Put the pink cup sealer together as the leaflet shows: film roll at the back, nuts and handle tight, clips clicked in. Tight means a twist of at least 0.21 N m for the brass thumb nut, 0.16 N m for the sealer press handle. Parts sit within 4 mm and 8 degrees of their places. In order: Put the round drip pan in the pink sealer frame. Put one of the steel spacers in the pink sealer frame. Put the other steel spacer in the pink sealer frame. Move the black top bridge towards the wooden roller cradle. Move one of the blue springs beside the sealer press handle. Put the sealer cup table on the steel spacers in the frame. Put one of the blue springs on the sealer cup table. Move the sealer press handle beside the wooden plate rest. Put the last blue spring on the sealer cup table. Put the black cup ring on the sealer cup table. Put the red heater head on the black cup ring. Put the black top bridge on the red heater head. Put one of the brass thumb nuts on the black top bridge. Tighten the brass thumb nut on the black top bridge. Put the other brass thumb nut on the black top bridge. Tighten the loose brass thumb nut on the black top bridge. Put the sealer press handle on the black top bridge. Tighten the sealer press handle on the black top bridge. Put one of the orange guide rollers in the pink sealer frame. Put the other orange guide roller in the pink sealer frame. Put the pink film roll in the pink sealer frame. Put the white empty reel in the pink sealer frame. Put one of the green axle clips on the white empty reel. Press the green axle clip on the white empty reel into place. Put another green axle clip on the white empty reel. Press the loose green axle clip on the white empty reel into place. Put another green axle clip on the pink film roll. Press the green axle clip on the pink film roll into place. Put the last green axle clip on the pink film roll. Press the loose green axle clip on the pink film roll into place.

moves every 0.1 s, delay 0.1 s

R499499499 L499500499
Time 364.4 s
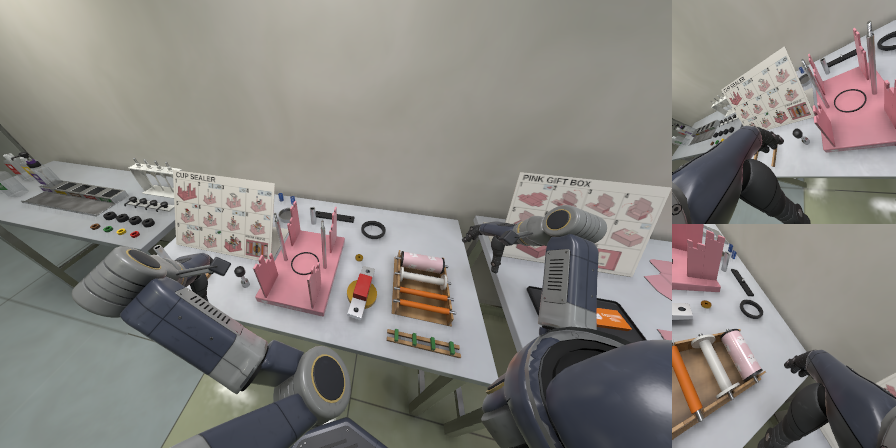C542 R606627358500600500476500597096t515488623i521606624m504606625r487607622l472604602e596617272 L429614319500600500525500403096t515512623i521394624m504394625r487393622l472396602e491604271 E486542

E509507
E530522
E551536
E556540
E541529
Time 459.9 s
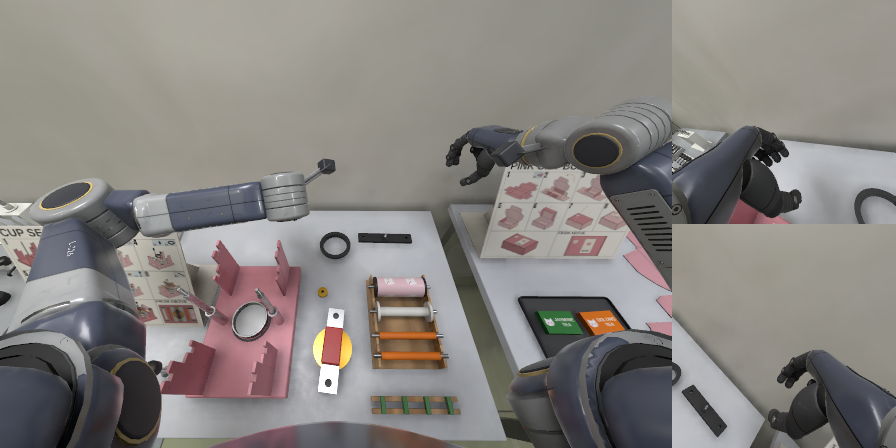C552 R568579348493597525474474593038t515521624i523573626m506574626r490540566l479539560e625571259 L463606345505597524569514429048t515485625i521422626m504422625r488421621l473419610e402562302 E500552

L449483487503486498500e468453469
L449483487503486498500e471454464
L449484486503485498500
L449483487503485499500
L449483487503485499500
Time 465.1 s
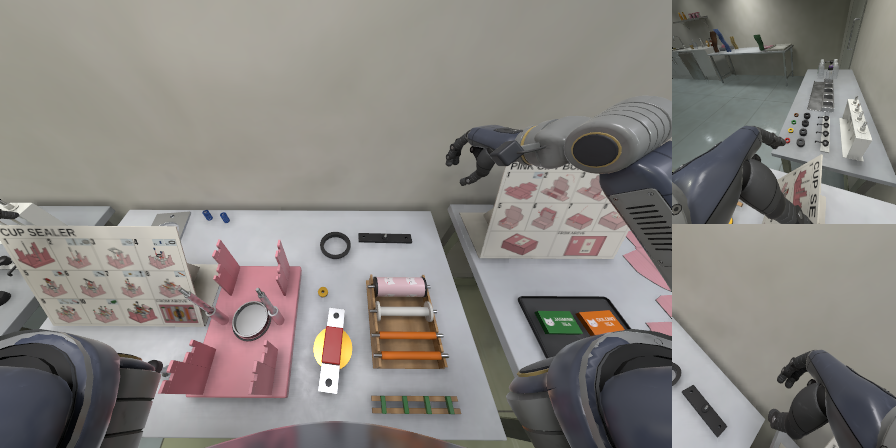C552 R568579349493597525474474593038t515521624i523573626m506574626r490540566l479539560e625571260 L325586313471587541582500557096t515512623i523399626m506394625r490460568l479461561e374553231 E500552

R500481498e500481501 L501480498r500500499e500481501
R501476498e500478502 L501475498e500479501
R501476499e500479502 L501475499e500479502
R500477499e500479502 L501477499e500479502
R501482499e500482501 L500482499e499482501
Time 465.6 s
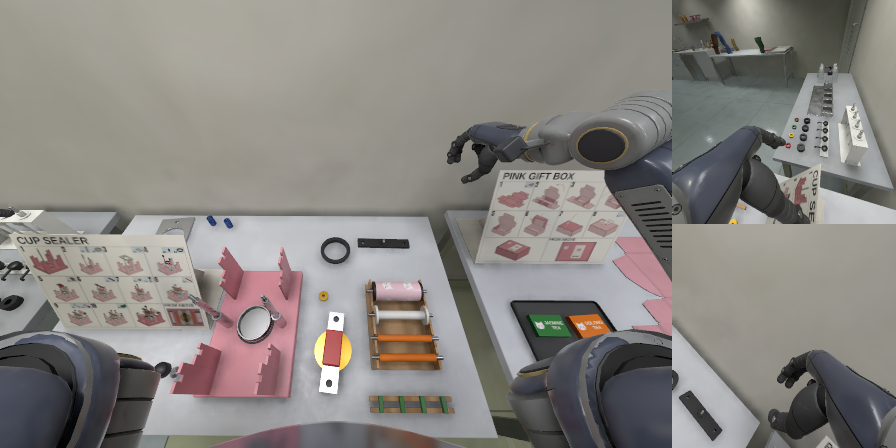C552 R567577349493597525474474593038t515521624i523573626m506574626r490540566l479539560e626569260 L325584313471587541582500557096t515512623i523399626m506394625r490460566l478461560e374551231 E500552

R501482499e500482500 L500482499e500483501
R501482499e500482500 L501482499e500482501
R501482499e500482501 L501482499e499482501
R501482499e500483501 L501482499e499482501
R500482499e500482501 L501481499e500482501
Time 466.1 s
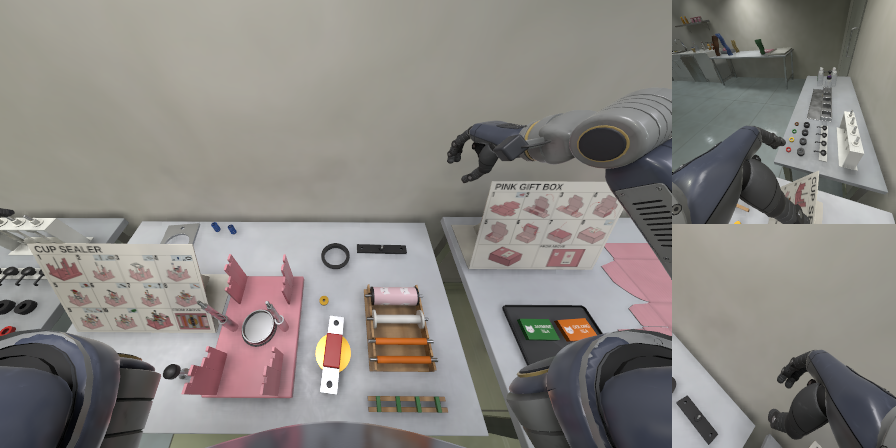C552 R568577349493597525474475593038t515521624i523573626m506574626r490540566l479539560e626569260 L325584313471587541582500557096t515512623i523399626m506394625r490460566l478461560e374551231 E500552

R500484499e500484500 L501483499e500484501
R501483499e500483500 L500482499e500483501
R501482498e500483500 L500482499e500483501
R501482498e500484501 L501483498e499483500
R501482499e500483501 L501483498e499482500
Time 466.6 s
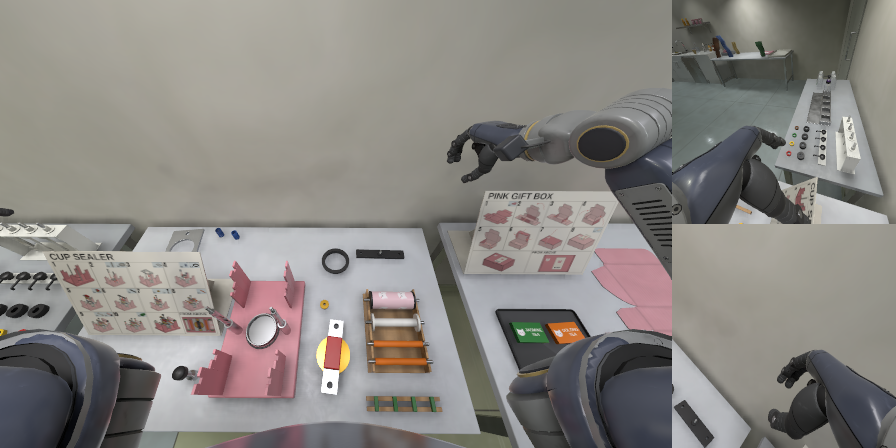C552 R568577349493597525474475593038t515521624i523573626m506574626r490540566l479539560e626569260 L325584313471587541582500557096t515512623i523399626m506394625r490460566l478461560e374551231 E500552

R500481499e500481501 L500481499e500482501
R500483499e500483500 L500482499e500484502
R501482499e500482500 L501481499e500482501
R501482499e500482500 L501482499e500482501
R501486498e500485499 L501485498e500484501
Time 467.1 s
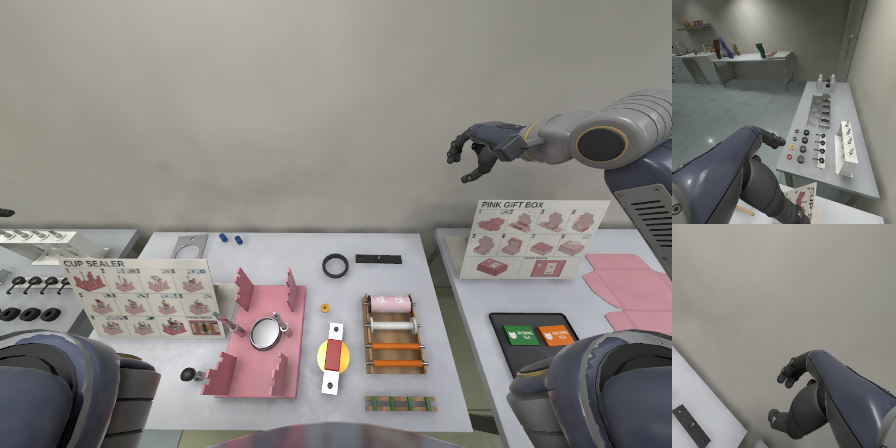C552 R568577349493597525474474593038t515521624i523573626m506574626r490540566l479539560e626569260 L325584313471587541582500557096t515512623i523399626m506394625r490460566l478461560e374552231 E500552

R500491498e499489499 L501490498e500488500
hold
hold
R501500499
hold
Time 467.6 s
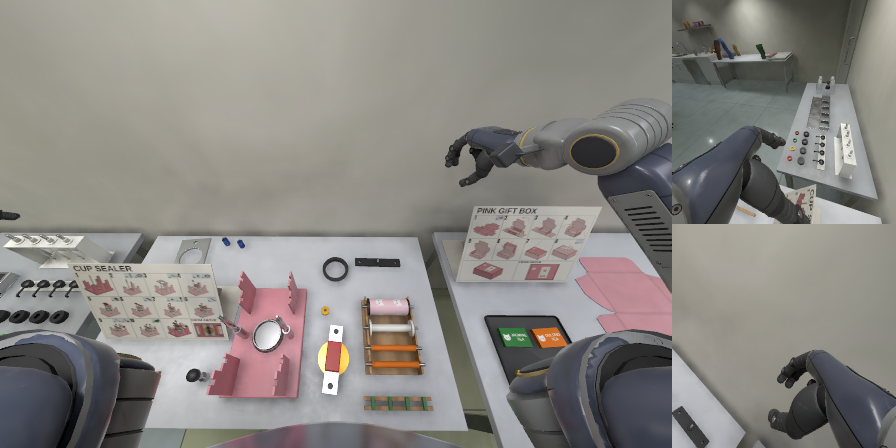C552 R567579349493597525474475593038t515521624i523573626m506574626r490540566l479539560e625572260 L325586313471587541582500557096t515512623i523399626m506394625r490460566l478461560e374554231 E500552

hold
B500500498
B501500489
B502501475
B504501459
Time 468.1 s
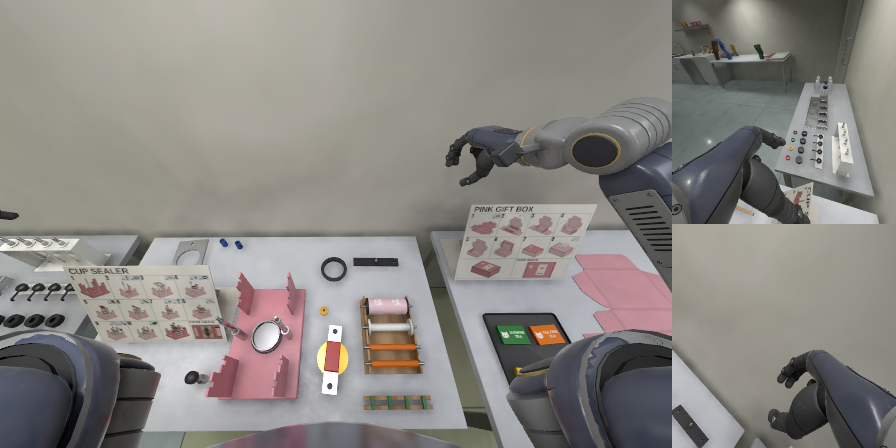C552 R568579349493597525474474593038t515521624i523573626m506574626r490540566l479539560e626572260 L325586313471587541582500557096t515512623i523399626m506394625r490460566l478461560e374554231 E500552

B505502446
B506502437
B507502432
B507501431
B506502434
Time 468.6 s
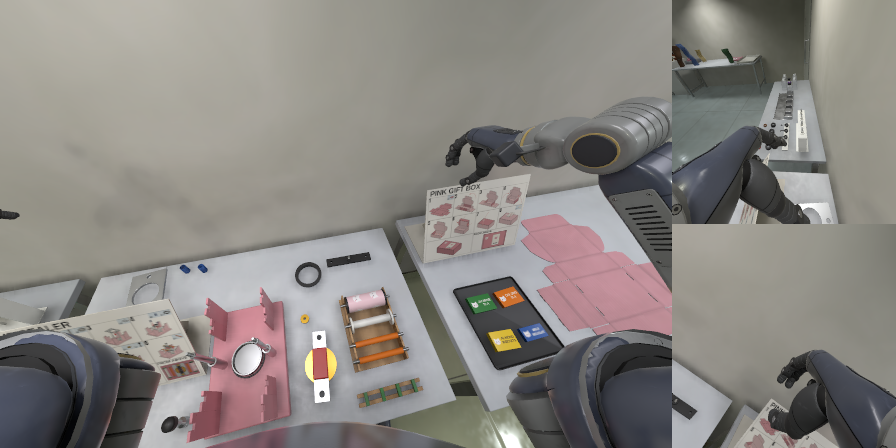C552 R568579349493597525474475593038t515521624i523573626m506574626r490540566l479539560e626572259 L325586313471587541582500557096t515512623i523399626m506394625r490460566l478461560e374554231 E500552

B505502441
B504501451
B503501464
B502501479
hold
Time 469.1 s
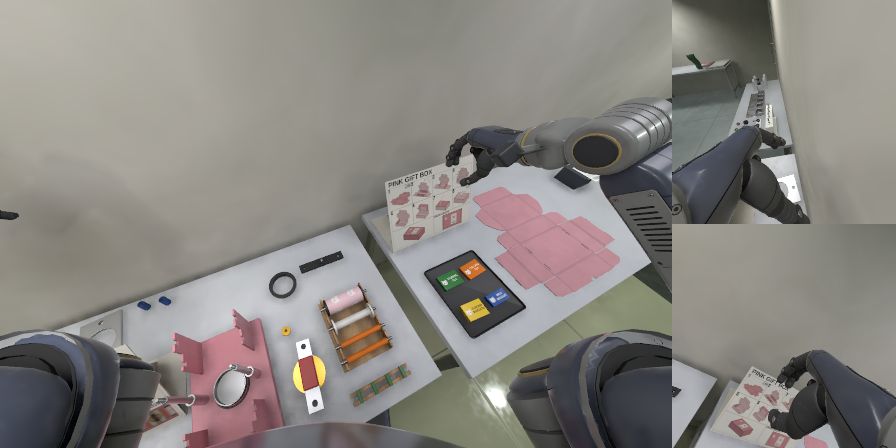C552 R568579348493597525474474593038t515521624i523573626m506574626r490540566l479539560e625572259 L325586312471587541582500557096t515512623i523399626m506394625r490460566l478461560e374554231 E500552

hold
hold
hold
hold
hold
L501517499t500493502i500504500m500507500
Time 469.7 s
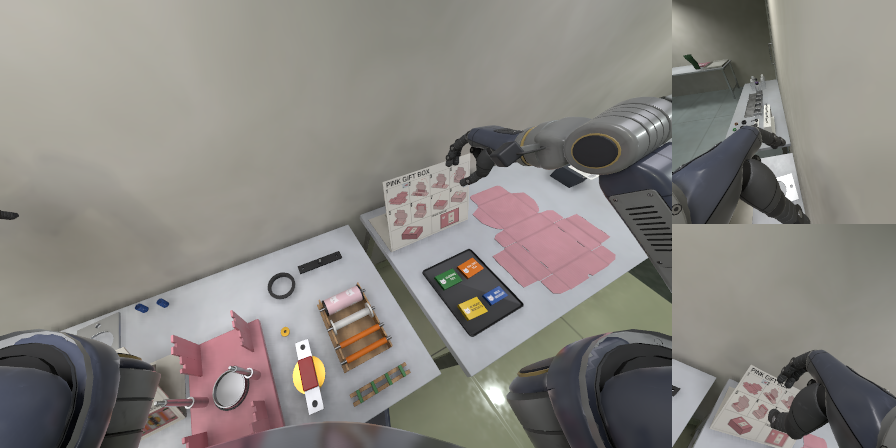C552 R568579349493597525474474593038t515521624i523573626m506574626r490540566l479539560e625572260 L325586313471587541582500557096t515512623i523399626m506394625r490460566l478461560e374554231 E500552

L500535499t500488502i500509500m500512500
L500547499t500489501m500512500e500522499
L500552499t500489500m500512500e501523498
L500554499t500491499i501506499m500512500e502527499
L501553499t500490500i501509500m500512500e503528501
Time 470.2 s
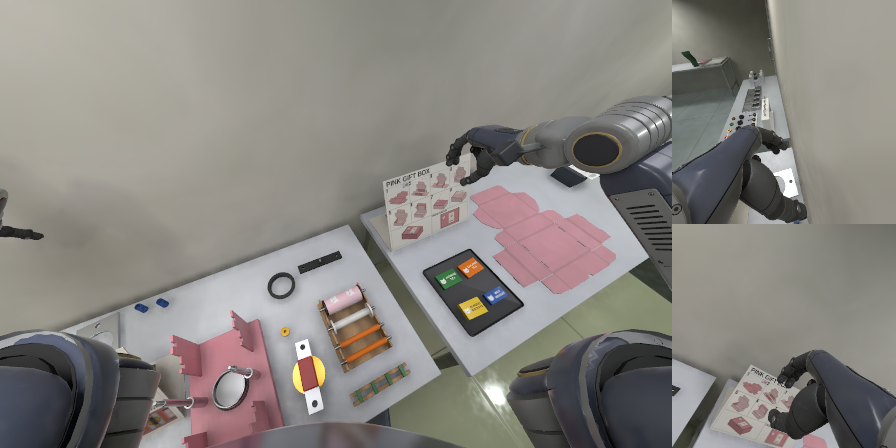C552 R568579349493597525474474593038t515521624i523573626m506574626r490540566l479539560e626571260 L325608313471587541582500557073t515498625i523408626m506410625r490460566l478461560e375566230 E500552

L501553499t500489500i500510500m500505500e503526504
L501553499t500496500i500504500m500505500e504526505
L501553499t500497500i500504500e505527506
L500553499t500501500i500500499m500501500e506526507
L500554498t501490499i499506499m500505499r500500498l501500498e507526509
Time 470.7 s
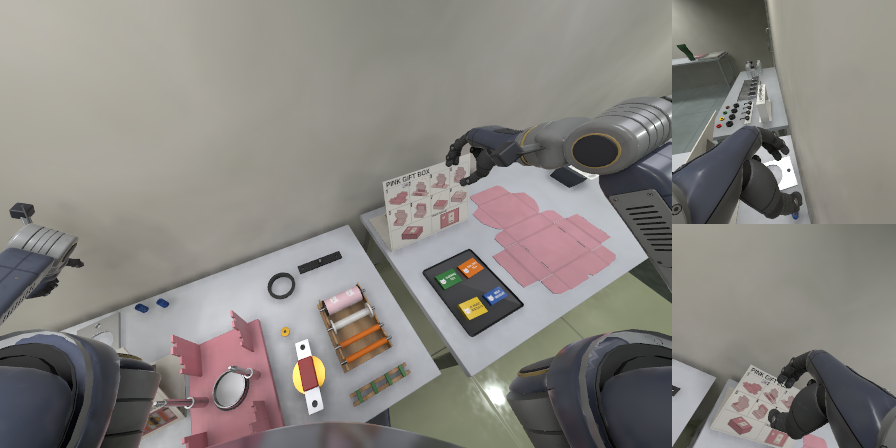C552 R568579349493597525474474593038t515521624i523573626m506574626r490540566l479539560e625571260 L325638313472587541582500557053t515488625i524419626m506420625r490460566l478461560e377581233 E500552

L501553499t500498500i500502500m500501500r500500499l501500500e508525510
L501553499t500490499i500506500m500505499l500500499e509525513
L500553499t499503500i500499500m501498500r500500501l500500501e510525515
L500553499t500503500e511525517
L501552499e512524520
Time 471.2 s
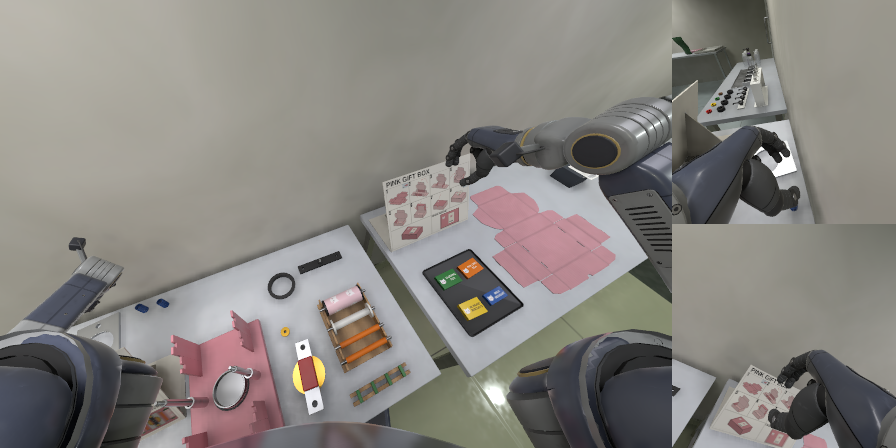C552 R568579349493597525474474593038t515521624i523573626m506574626r490540566l479539560e625572259 L324668313472587541582500557044t515482624i523423625m506423625r490460566l479461559e382595240 E500552

L501550499e513522522
L500546499e514520524
L500536499e513516521
L500524498e510511516
L500511498
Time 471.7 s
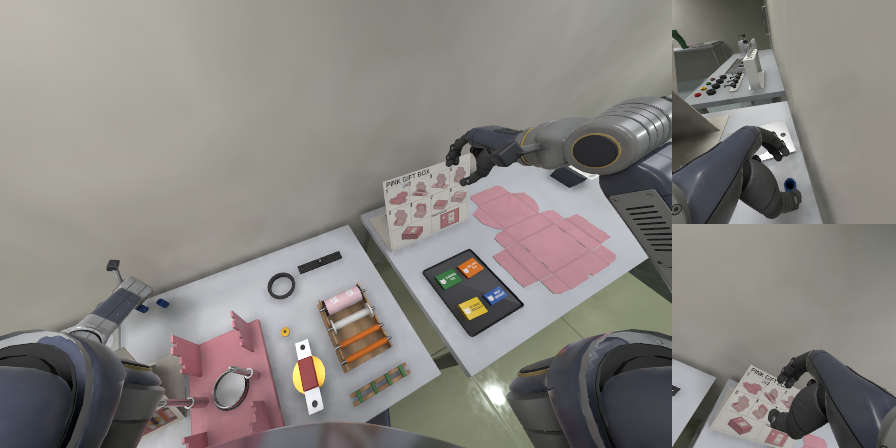C552 R568579349493597525474474593038t515521624i523573626m506574626r490540566l479539560e625572259 L324693313472587541582500557049t515485624i523421625m507421625r490460566l479461560e389604250 E500552

hold
L500499499
hold
L501501500t500495500i500504500m500504500
L501512500t500488500i500512500m500511500
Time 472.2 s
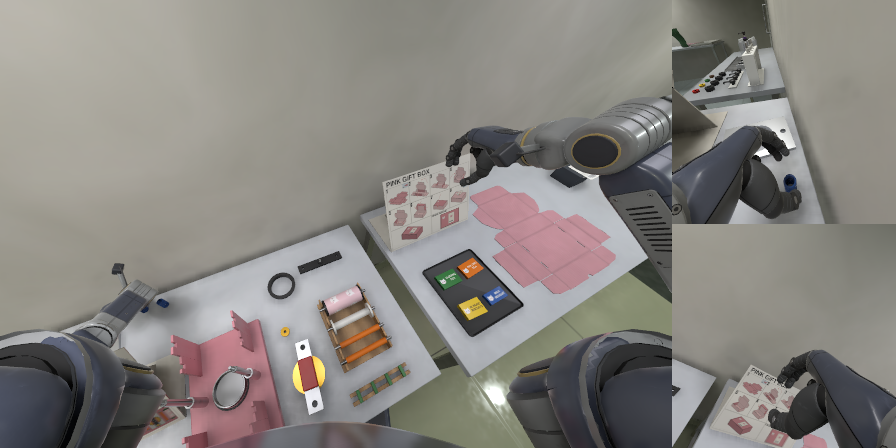C552 R568579349493597525474474593038t515521624i523573626m506574626r490540566l479539560e625572259 L324695313471587541582500557047t515484624i523422625m507422625r490460566l479461560e389605252 E500552

L501524500t500488500m500511500
L502526500t500489500i500512500m500512500
L501520500t500490500i500512500m500512500
L500511499t500490500m500510500
Lt500497499i500501499m499501499l500500499
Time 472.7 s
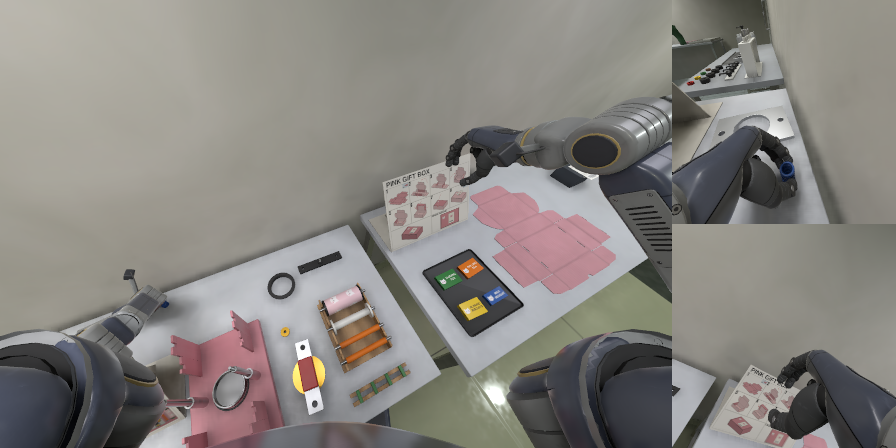C552 R568579349493597525474475593038t515521624i523573626m506574626r490540566l479539560e625572259 L324706313471587541582500557017t515471625i524439626m507438626r490460566l479461560e396610262 E500552

Lt501489496i499502498m499502497r500500497l500500497
Lt501481493i499506497m499506496l501500497
Lr500500497
Lt501483494i498510497m500510497r500500497l501499497
Li498510497
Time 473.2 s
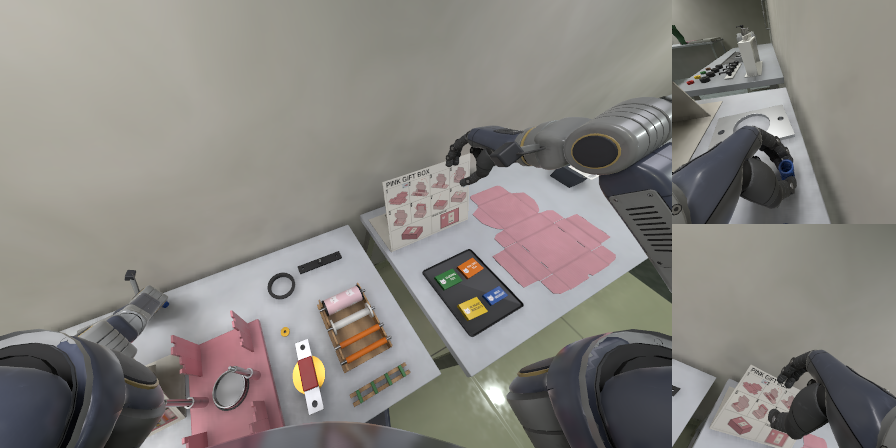C552 R568579349493597525474474593038t515521624i523573626m506574626r490540566l479539560e625572259 L325706313471587541582500557015t516468624i524438625m506437624r490460563l479461556e397610262 E500552

Lr500500497
Lr500500497l500500498
hold
Lr500499497l500500498
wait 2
Lr500499499l500499499
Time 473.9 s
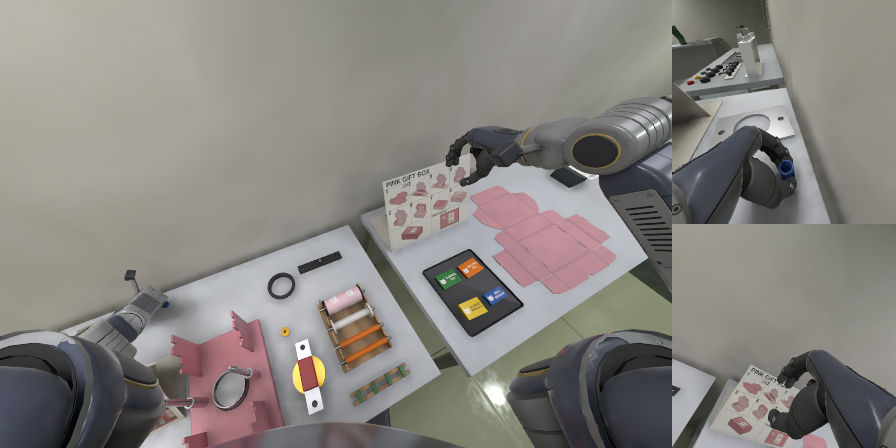C552 R568579349493597525474474593038t515521624i523573626m506574626r490540566l479539560e625572259 L324706313471587541582500557015t516468624i524439625m506438625r490459557l479460552e397610262 E500552

Le504505497
Le507509495
Lt500483494r499499499l500499499
Le507507498
Le510509498
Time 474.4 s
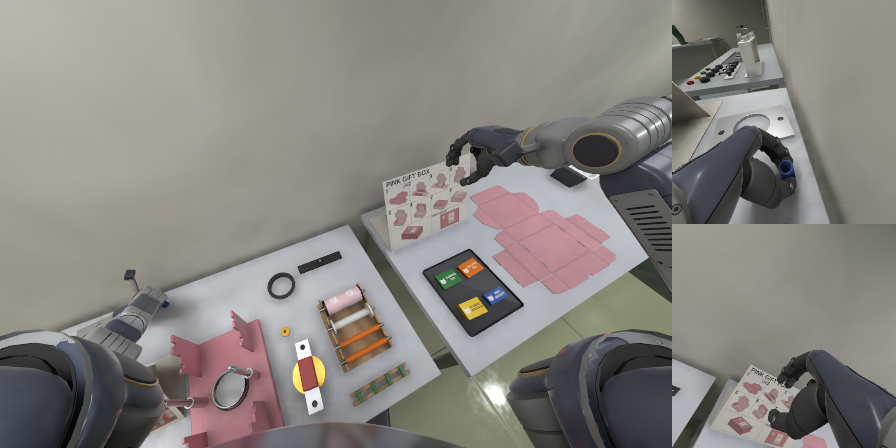C552 R568579349493597525474474593038t515521624i523573626m506574626r490540566l479539560e625571259 L324706313471587541582500557015t515468624i524439625m507438625r490458556l478458551e399613260 E500552

hold
L501500499e508506500
Le510508500
Le510507501
hold
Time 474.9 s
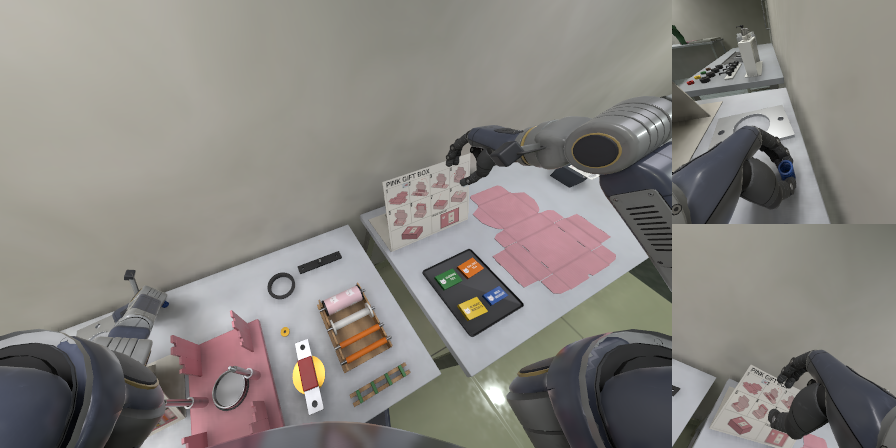C552 R568579349493597525474474593038t515521624i523573626m506574626r490540566l479539560e625571259 L324706313471587541582500557015t515468624i524439625m507438625r490458556l478458551e404617260 E500552

Le508504503
Le510506504
hold
Le505502503
hold
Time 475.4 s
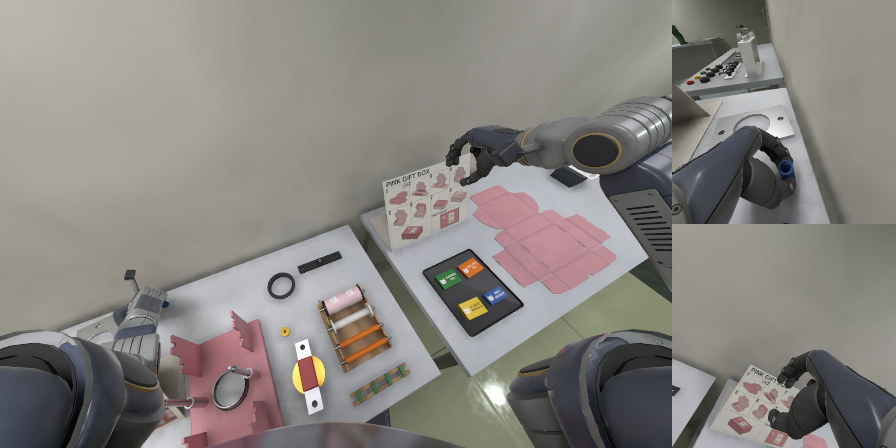C552 R568579349493597525474474593038t515521624i523573626m506574626r490540566l479539560e625571259 L324706313471587541582500557015t515468624i524439625m507438625r490458556l478458551e407619261 E500552

hold
L501498499
L502487498500502500500
L504474498501504500500
L511468497500510500500
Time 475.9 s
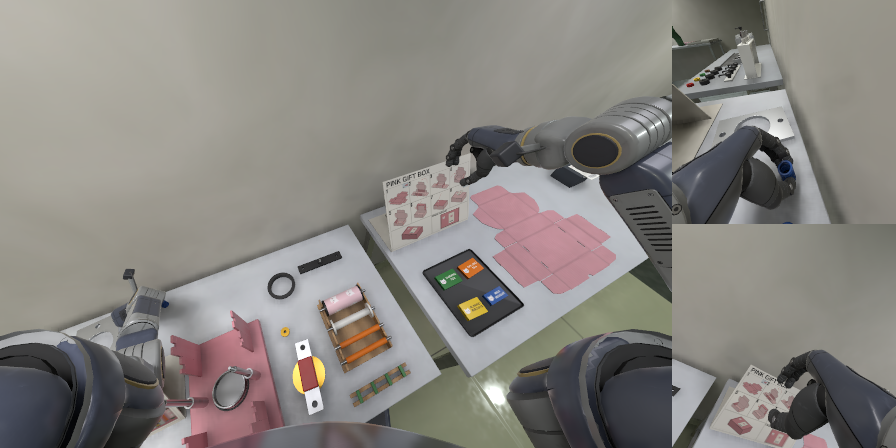C552 R568579348493597524474475593038t515521624i523573626m506574626r490540566l479539560e626572259 L326700313473587542584500555015t514468624i524439625m507437625r490458556l478458551e411623254 E500552

L520468497500518500500t503483494r500499500
L525470498500522500500
L526471499500524501500
L526473500500525500500
L526473499499524500500e526507487
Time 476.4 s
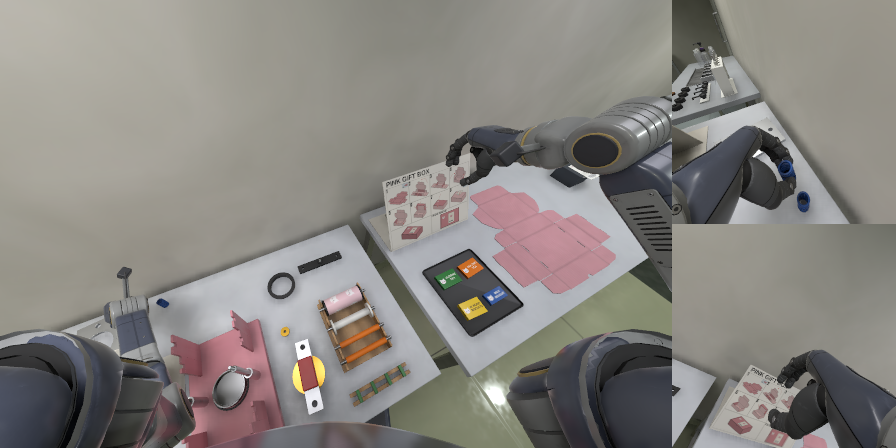C552 R568579349493597525474474593038t515521624i523573626m506574626r490540566l479539560e625572260 L339684312491587548598500518015t515468624i524439625m507438625r490457556l478458551e426631238 E500552

L526473499499524500500e526506494
L526473499500524500500e522504499
L526473499500524500500e517503501
L526473499499525500500e512502503
L526474500499525500500e507501505
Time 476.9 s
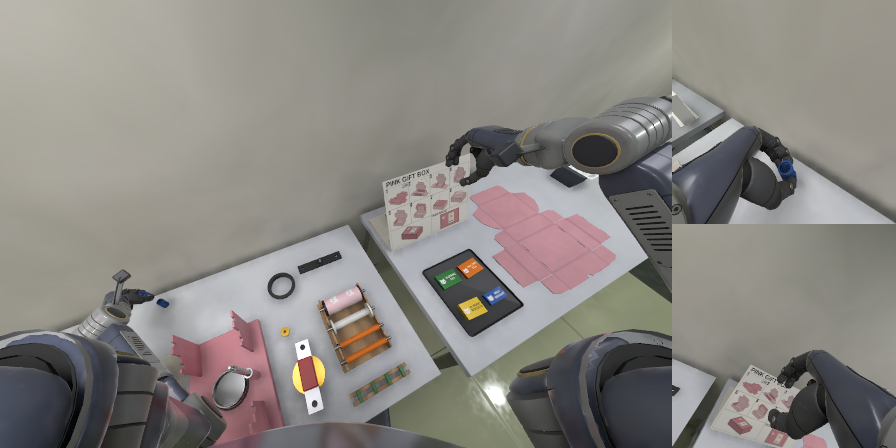C552 R568579349493597525474474593038t515521624i523573626m506574626r490540566l479539560e625572260 L354670312512588546597501474015t515468624i524439625m507438625r490457556l478458551e438633238 E500552

L526474500500525500500e502501505
L526474500499525500500e498500504
L526474500499524499500e493499504
L526474500499524499500e490499505
L527474500499525500500
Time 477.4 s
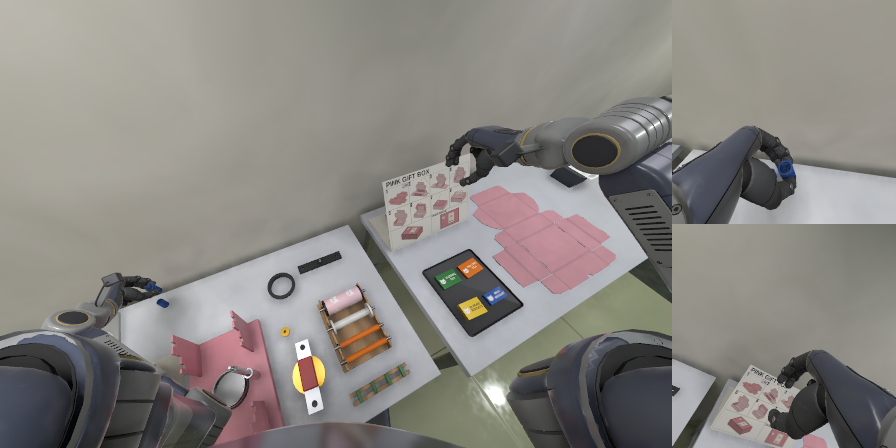C552 R568579349493597525474474593038t515521624i523573626m506574626r490540566l479539560e625572260 L369655312530588536576501435015t515468624i524439625m507438625r490457556l478458551e437633240 E500552

L527473500500525500500
L526473500500524499500
L527474500499524499500
L527474501499524500500
L527473501499524500500
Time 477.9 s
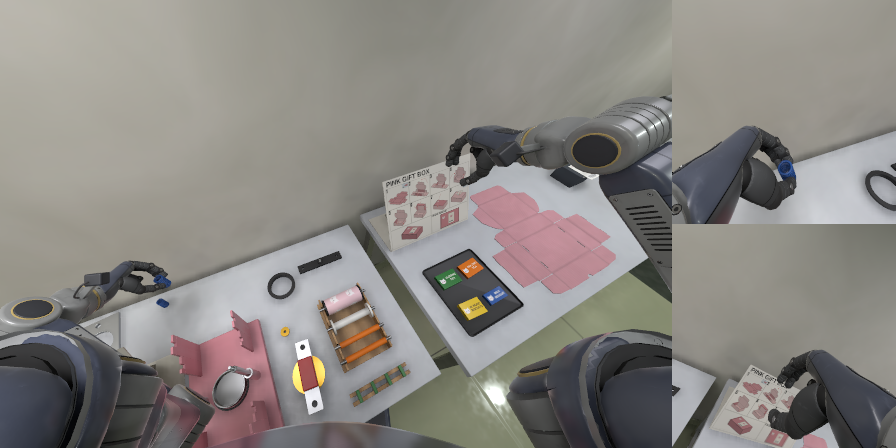C552 R568579349493597525474474593038t515521624i523573626m506574626r490540566l479539560e625572260 L384640312541589519539502408015t515468624i524439625m507438625r490457556l478458551e429631241 E500552

L527473500499524500500
L527473500499524500500e473490501
L527473501499524499500e472489502
L527473500499524499500e474488506
L528474500500524500500e474487508
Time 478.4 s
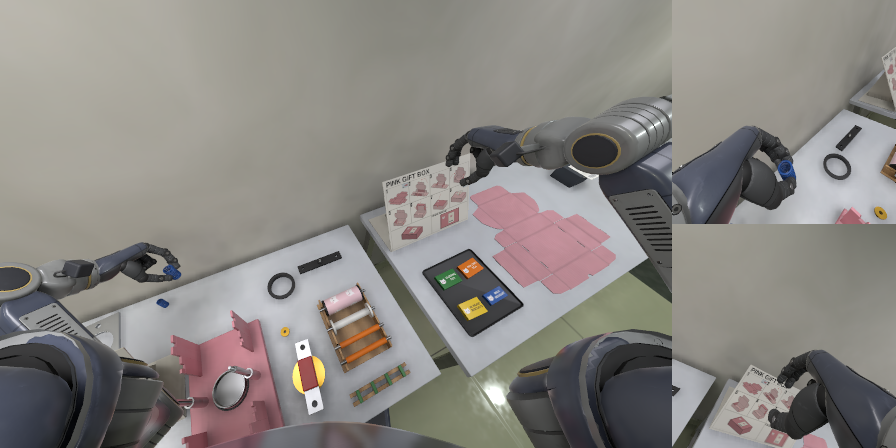C552 R568579349493597525474474593038t515521624i523573626m506574626r490540566l479539560e625572260 L400626312544590498495500400015t515468624i524439625m507438625r490457556l478458551e415626243 E500552

L527474501500523500500e472485504
L526475501500521500500e469481502
L521479500500517500500e473481500
L515485499500513500500e479484500
L509491499500508499500e487490500
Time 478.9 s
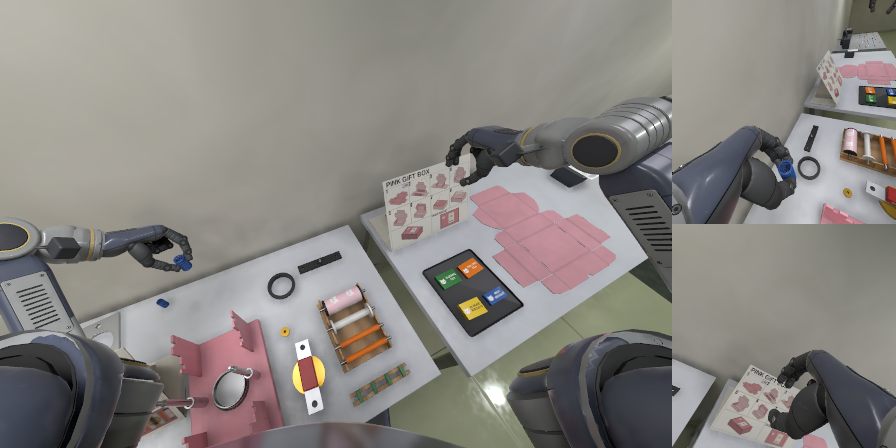C552 R568579349493597525474474593038t515521624i523573626m506574626r490540566l479539560e625572259 L412614312539590482460500409015t515468624i524439625m507438625r490457556l478458551e401617243 E500552

Le494496500
hold
hold
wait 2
Lt502484495m499510495
L500500499
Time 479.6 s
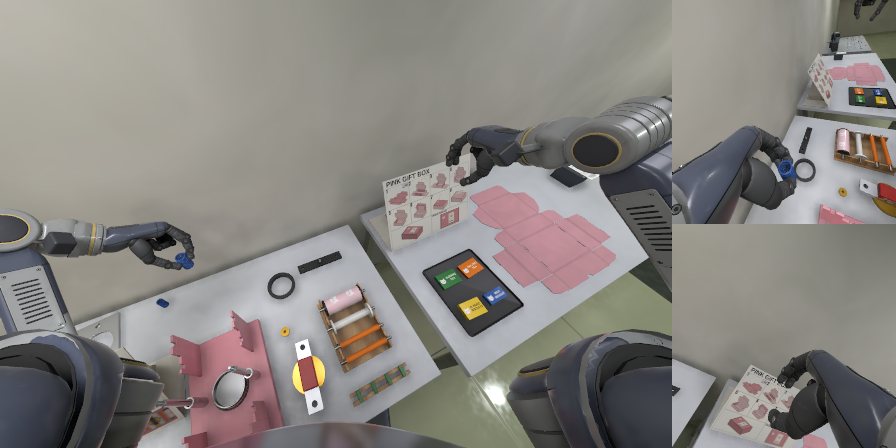C552 R568579349493597525474474593038t515521624i523573626m506574626r490540566l479539560e625571259 L413613312540590481457500410015t515468624i524439625m507438625r490457556l478458551e399616243 E500552

hold
hold
hold
B500500503
B500500510
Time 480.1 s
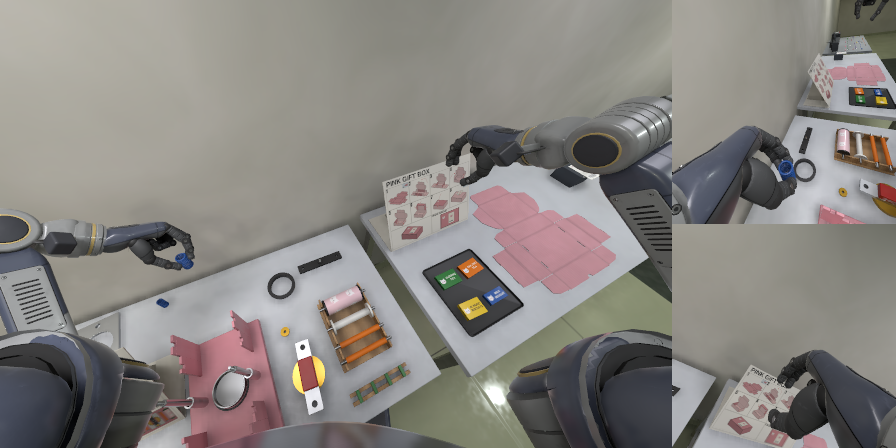C552 R568579349493597525474474593038t515521624i523573626m506574626r490540566l479539560e625571260 L413613312540590481457500410015t516469624i524439625m506438624r490457556l478458551e399616243 E500552

B500500521
B500500532
B500500541
B500500550
B500500558
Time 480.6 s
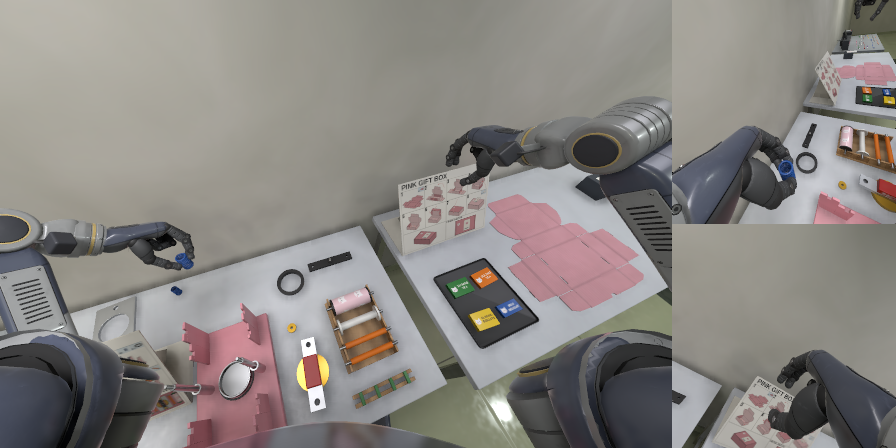C552 R568579349493597525474474593038t515521624i523573626m506574626r490540566l479539560e624572262 L413613312540590481457500410015t516469624i524439625m506438624r490457556l478458551e399616241 E500552

B500500565
Lt501483495 B500500570
B500500574
B501500577
B501501579
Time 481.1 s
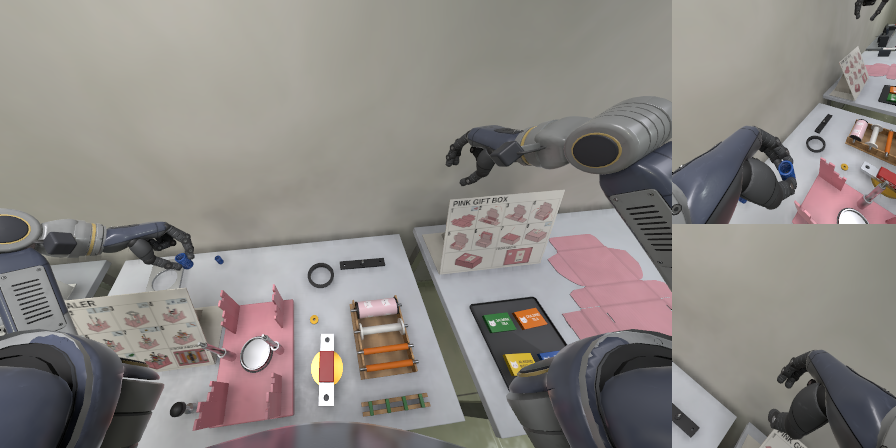C552 R568579349493597525474475593038t515521624i523573626m506574626r490540566l479539560e624571263 L413613312540590481457500410015t515469624i524439625m506439624r490457556l478458551e399616240 E500552

B500501579
B500500577
B500500574
B500500570
Lt500482494m500508497 B500500564
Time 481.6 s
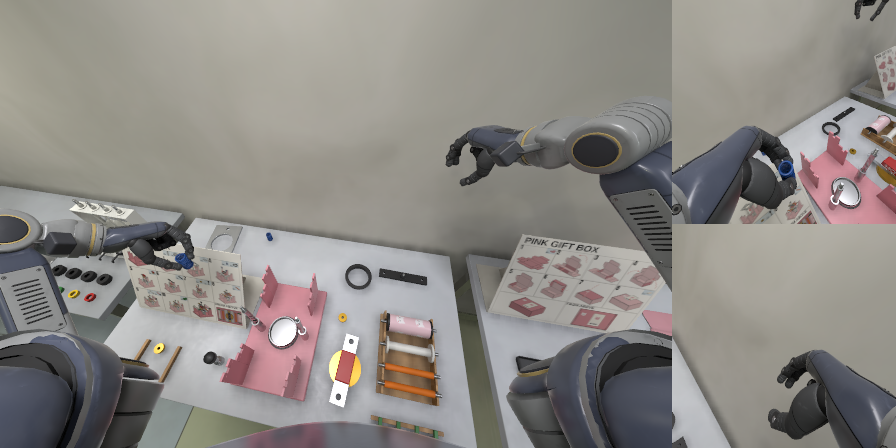C552 R568579348493597524474475593038t515521624i523573626m506574626r490540566l479539560e624571263 L413613312540590481457500410015t515469624i524439625m506439624r490457556l478458551e399616240 E500552

B500500557
B500500549
B500500540
B500500530
B500500520
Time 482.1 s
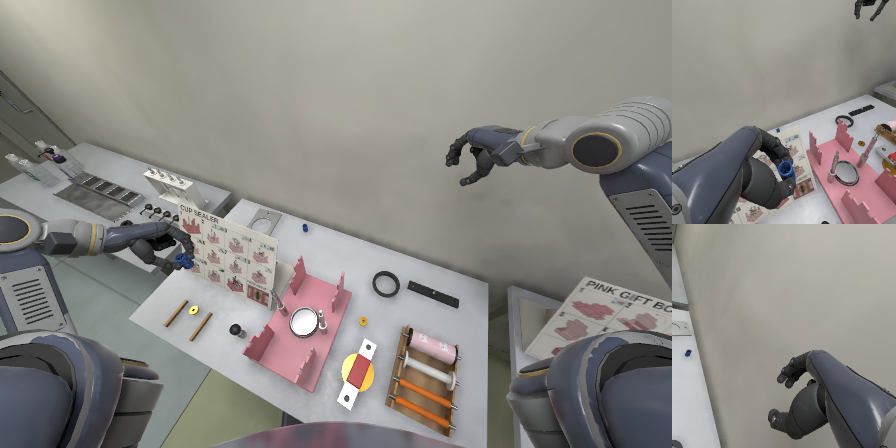C552 R568579349493597524474475593038t515521624i523573626m506574626r490540566l479539560e625571261 L413613312540590482457500410015t514469624i524439625m506438625r490457556l478458551e399616242 E500552

B500500510
hold
hold
Lt503483495i498509497m500509496
hold
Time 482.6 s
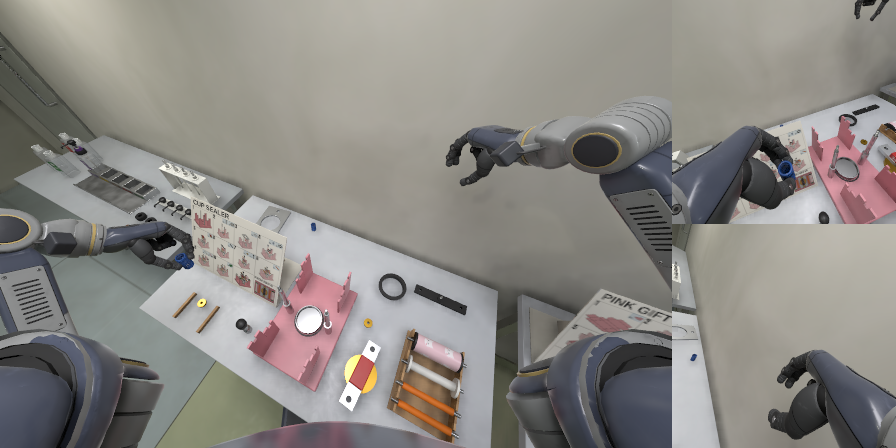C552 R568579349493597525474475593038t515521624i523573626m506574626r490540566l479539560e625571259 L413613312540590481457500410015t514469624i523439625m506438625r490457556l478458551e399616243 E500552

hold
L500517499e504503490
L501536499e512509484
L501548499e521516486
L501552499e526518491
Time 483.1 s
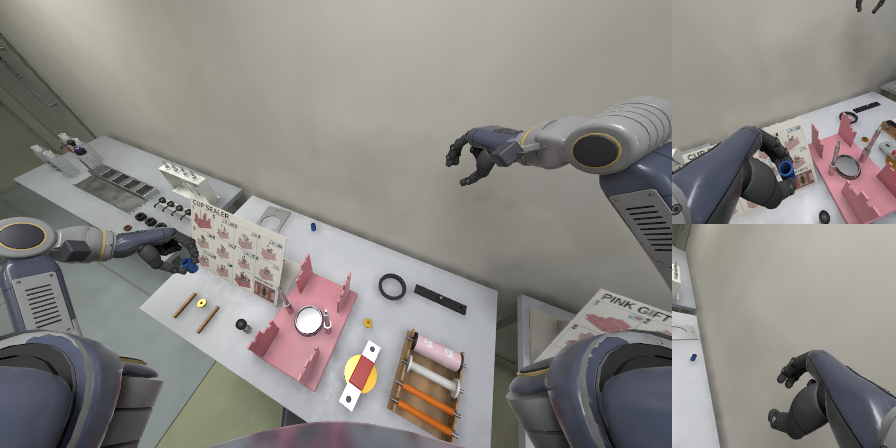C552 R568579349493597525474474593038t515521624i523573626m506574626r490540566l479539560e625572259 L413624312540590481457500410015t515469624i523439625m506438625r490457556l478458551e405620238 E500552

L501554500e530518495
L501555500
L502555499
L501554499501501501500
L501554499
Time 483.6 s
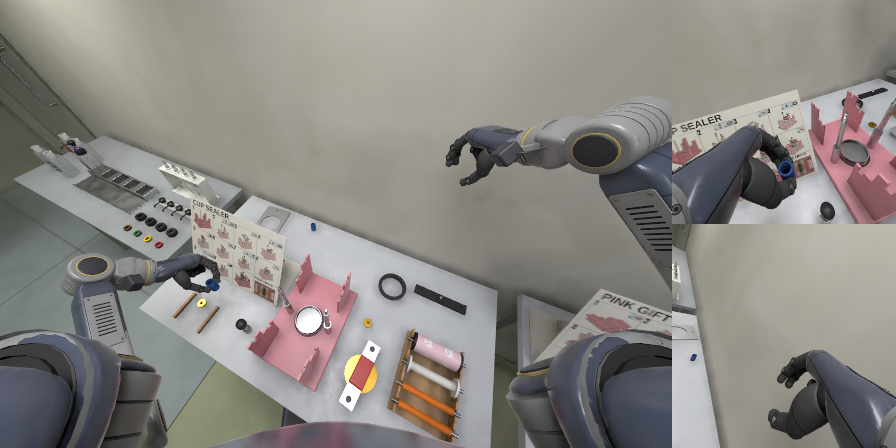C552 R568579349493597525474474593038t515521624i523573626m506574626r490540566l479539560e625572259 L414654312540590481457501410015t515469624i523439625m506438625r490457556l478458551e419628236 E500552

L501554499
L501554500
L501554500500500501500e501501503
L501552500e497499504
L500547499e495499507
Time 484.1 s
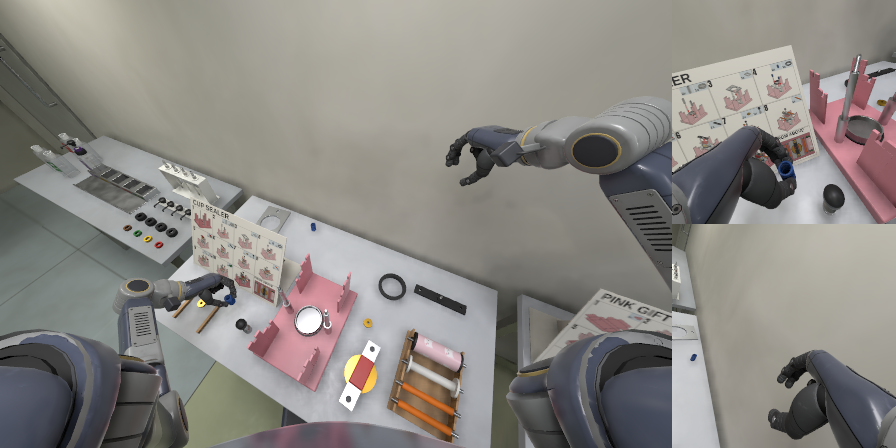C552 R568579349493597525474474593038t515521624i523573626m506574626r490540566l479539560e625571259 L414685313540590481456500410015t515469624i523439625m506438625r490457556l478458551e422629238 E500552

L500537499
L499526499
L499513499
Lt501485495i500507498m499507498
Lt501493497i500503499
